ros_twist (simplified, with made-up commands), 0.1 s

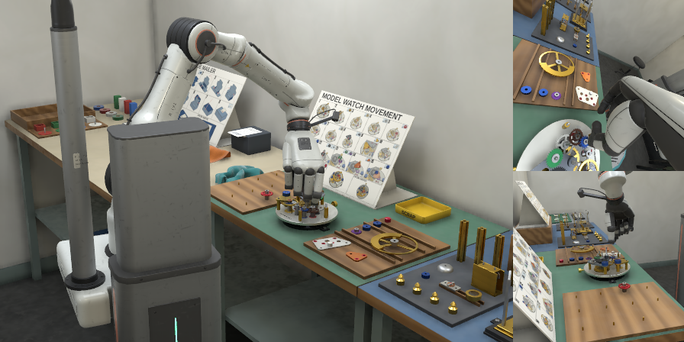R 135 -496 96, 6 -2 -100, -97 25 -6, 8, tips 24 45 155, 25 88 157, 9 61 105, -14 57 94, -31 55 84. Base. Camera -1591 372 872, 87 -36 -34, -38 -92 0

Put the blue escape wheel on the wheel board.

twist: {linear: {x: 0.123, y: -0.005, z: -0.037}, angular: {x: 0.02, y: 0.06, z: 0.42}}
gripper: {position: 0.008}
thumb: {thumb_x: 0.000, thumb_y: 0.000, thumb_z: 0.000}
index: {index_x: 0.000, index_y: 0.000, index_z: 0.000}
middle: {middle_x: 0.000, middle_y: 0.000, middle_z: 0.000}
ring: {ring_x: 0.000, ring_y: 0.000, ring_z: 0.000}
little: {little_x: 0.000, little_y: 0.000, little_z: 0.000}
cmd_vel: {linear: {x: 0.000, y: 0.000}, angular: {z: 0.00}}
